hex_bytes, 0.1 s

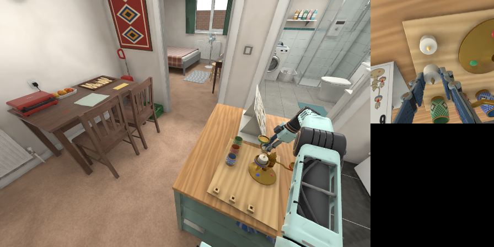R 497 634 546, -28 95 11, -38 0 -93, 34. Base. Camera 1509, 0 63 78, 100 0 0

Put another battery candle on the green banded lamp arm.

7FE7FD6BA800800800FFF800800800
